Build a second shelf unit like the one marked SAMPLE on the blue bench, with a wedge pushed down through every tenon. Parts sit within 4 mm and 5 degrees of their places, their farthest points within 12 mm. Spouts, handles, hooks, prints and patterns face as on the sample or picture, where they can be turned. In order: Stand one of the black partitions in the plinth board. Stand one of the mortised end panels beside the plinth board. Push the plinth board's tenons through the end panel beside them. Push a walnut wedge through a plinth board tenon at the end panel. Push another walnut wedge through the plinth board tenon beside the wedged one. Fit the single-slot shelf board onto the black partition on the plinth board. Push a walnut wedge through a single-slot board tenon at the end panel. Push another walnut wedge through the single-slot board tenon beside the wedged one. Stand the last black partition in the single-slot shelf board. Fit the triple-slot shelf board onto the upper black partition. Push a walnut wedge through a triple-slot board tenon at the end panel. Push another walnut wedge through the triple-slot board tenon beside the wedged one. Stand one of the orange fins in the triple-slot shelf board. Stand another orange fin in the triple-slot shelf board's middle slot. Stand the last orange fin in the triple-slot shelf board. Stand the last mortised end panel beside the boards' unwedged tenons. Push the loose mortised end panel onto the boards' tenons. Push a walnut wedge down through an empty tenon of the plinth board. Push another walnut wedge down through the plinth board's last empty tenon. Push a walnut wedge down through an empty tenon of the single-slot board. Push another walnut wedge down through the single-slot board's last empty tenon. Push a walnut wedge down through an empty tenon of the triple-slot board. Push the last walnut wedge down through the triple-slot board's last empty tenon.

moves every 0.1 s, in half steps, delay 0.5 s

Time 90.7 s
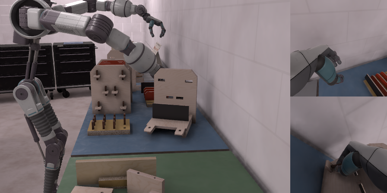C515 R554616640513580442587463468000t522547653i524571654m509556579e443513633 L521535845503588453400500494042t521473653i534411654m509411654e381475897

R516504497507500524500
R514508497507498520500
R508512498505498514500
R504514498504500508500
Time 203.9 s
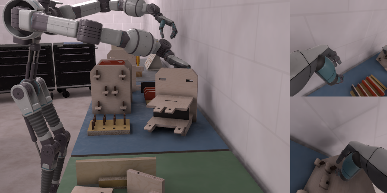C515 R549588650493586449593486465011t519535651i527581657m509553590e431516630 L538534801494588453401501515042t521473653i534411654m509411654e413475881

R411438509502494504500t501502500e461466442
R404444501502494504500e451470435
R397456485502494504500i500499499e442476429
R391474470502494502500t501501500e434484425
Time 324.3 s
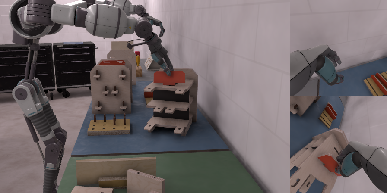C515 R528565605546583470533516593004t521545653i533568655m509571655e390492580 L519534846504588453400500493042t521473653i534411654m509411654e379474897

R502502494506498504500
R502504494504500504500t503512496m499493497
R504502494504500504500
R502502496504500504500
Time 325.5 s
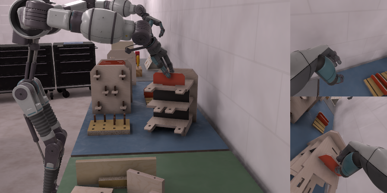C515 R528566601547588488533495594004t521544653i533568655m509570654e388497579 L519534846504588453400501493042t521473653i534411654m509411654e379474897

R500512500t501503499i500498499m500499499
Rt500499500i500501500m500501500
hold
Rt500499500i500501500m500501500
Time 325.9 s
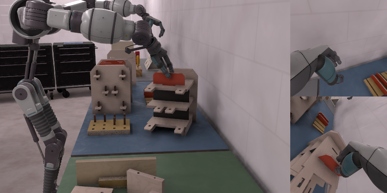C515 R528566601547588488533495594004t521544653i533568655m509570654e388497579 L519534846504588453400501493042t521473653i534411654m509411654e379474897

Ri500501500m500501500
Rt500497500i500503500m500503500
Rt501495500i500508500m500506500
Rt501496500i500506500m500505500
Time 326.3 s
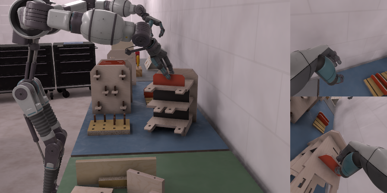C515 R528567602547588488533495594007t521543653i533569655m509571654e388497579 L519534846504588453400501493042t521473653i534411654m509411654e379474897

Rt500499500i500504500
R500498500
R500488500t500501500
R500472500
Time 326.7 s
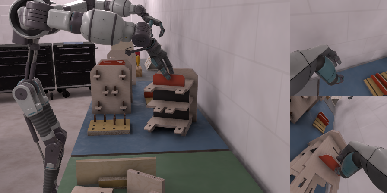C515 R528568601547588488533495594011t521541653i533572655m509573654e388497579 L519534846504588453400500493042t521473653i534411654m509411654e380474897

R500448502
R497432510
R496438544500496502500e498476500
R492460580500494506500e506476504
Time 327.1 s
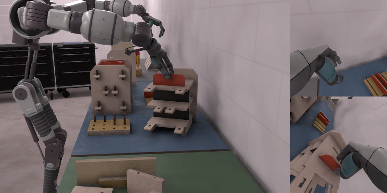C515 R528567601547588488533495594018t521538653i533577655m509577654e388497579 L519534846504588453400501493042t521473653i534411654m509411654e379474897

R493480606500492506500e516480509
R492488614500492506500e519484511
R490498614500492506500e523486513
R488506614500492506500e527488515
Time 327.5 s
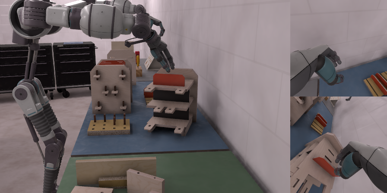C515 R528557603547588488532495594018t521539653i533577655m509577654e387495579 L519534846504588453400501493042t521473653i534411654m509411654e379474897

R490508612502492506500e529488518
R490512612502492506500e535488522
R488520612500492506500e539490524
R490522612500494504500e541490526
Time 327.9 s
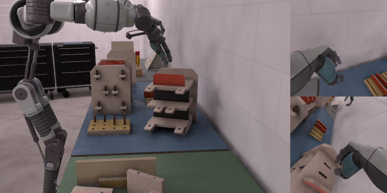C515 R526553624544589490527497596018t521539653i533577655m509577654e389491580 L519534846504588453400501493042t521473653i534411654m509411654e379474897

R490528612502494506500e543492528
R490528610502492504500e546492532
R488530610500492504500e548494537
R488534608500494504500e548492539
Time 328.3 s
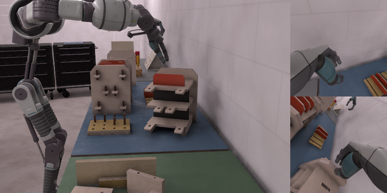C515 R524555646540591492523498597018t521539653i533577655m509577654e396488584 L519534846504588453400500493042t521473653i534411654m509411654e380474897

R488538608502494504500e552496543
R491542606502494504500e556500547
R493540606502494504500e554500549
R491542606500494504500e555498555
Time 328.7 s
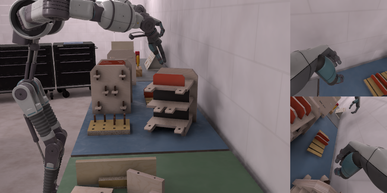C515 R522560669538592494518499598018t521539653i533577655m509577654e405486590 L519535846504588453400500493042t521473653i534411654m509411654e380475897

R489546604500494504500e555502559
R489546604500494504500e555504561
R491546602502494504500e555508565
R491552602502492504500e555514569
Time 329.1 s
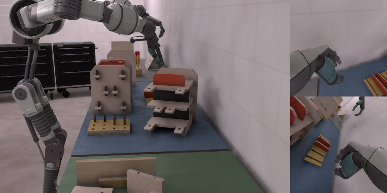C515 R520568691535594496514499599018t521539653i533577655m509577654e415485598 L519534846504588453400500493042t521473653i534411654m509411654e380475897

R493550602500492504500
R491552602500492504500
R489558600500492506500e548532575
R491558596502490506500e544536574
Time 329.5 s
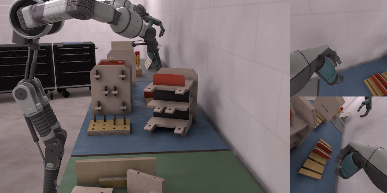C515 R518577712532595496510500599018t521539653i533577655m509577654e427485610 L519534846504588453400501493042t521473653i534411654m509411654e379474897

R491562592502490506500
R492568584500488508500
R495568566500488508500
R498564544502488508500e516566545
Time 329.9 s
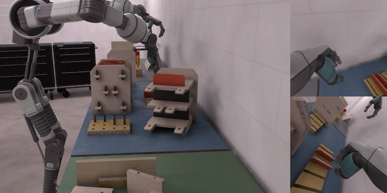C515 R516588733528596498505500600018t521539653i533577655m509577654e438488625 L519534846504588453400500493042t521473653i534411654m509411654e380474897

R499552520502492506500
R500534508
R498518500
hold
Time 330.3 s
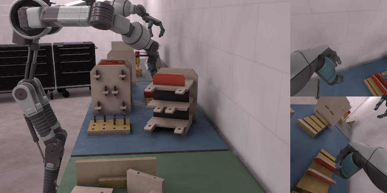C515 R514601751523597500497501600018t521539653i533577655m509577654e446498640 L519534846504588453400500493042t521473653i534411654m509411654e380474897

hold
hold
hold
R500516500
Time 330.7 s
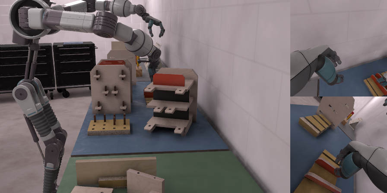C515 R514611755519598501493500600018t521539653i533577655m509577654e448508647 L519534846504588453400501493042t521473653i534411654m509411654e379474897

R500530500
R500542502
R500538502
R500530502
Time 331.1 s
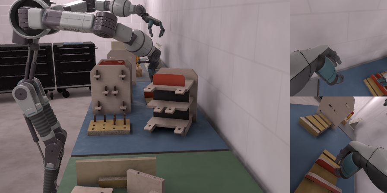C515 R514611755520598502493500600018t521539653i533577655m509577654e448509647 L519534846504588453400501493042t521473653i534411654m509411654e379474897

R500522500e502508508
R500510500
hold
hold
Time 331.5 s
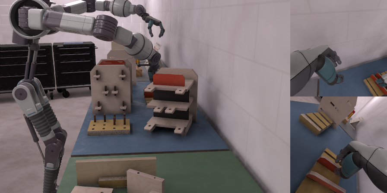C515 R514618755519598502493500600018t521539653i533577655m509577654e448514648 L519534846504588453400501493042t521473653i534411654m509411654e379474897

Rt500502500i500498500m500499500
Rt500505500i500495500m500495500
hold
Rt500505500i500495500m500495500
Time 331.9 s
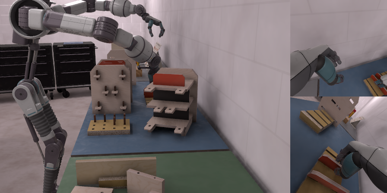C515 R514621755520598502493500600018t521539653i533577655m509577654e448515649 L519534846504588453400501493042t521473653i534411654m509411654e379474897

Rt500504500i500495500m500495500
Rt500502500i500495500m500495500
Rt500503499i500499499m500499499
Rt501509497i499497498m499498498
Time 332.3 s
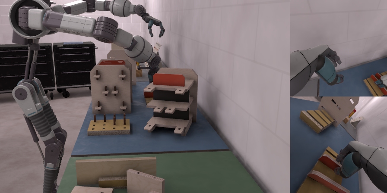C515 R514621755520598502493500600012t521542653i533574655m509574654e448515649 L519534846504588453400501493042t521473653i534411654m509411654e379474897

Rt501515495i499495498m499496497
Ri499494498m499494497
Ri499493498m500493497
hold
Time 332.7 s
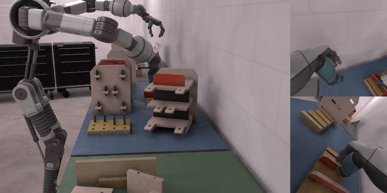C515 R514621755520598502493500600006t521543654i534570655m509570655e448515649 L519534846504588453400501493042t521473653i534411654m509411654e379474897

hold
R500478500
R500454498
R502430492498500500500
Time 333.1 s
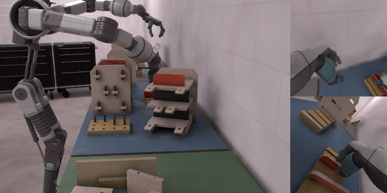C515 R514621755520598502493500600004t521546653i534570655m509571654e448515649 L519534846504588453400500493042t521473653i534411654m509411654e380474897

R501422480496502500500e497438480
R504410466496504500500e494426470
R507402450494508500500e486420459
R507406438494508500500e480428451
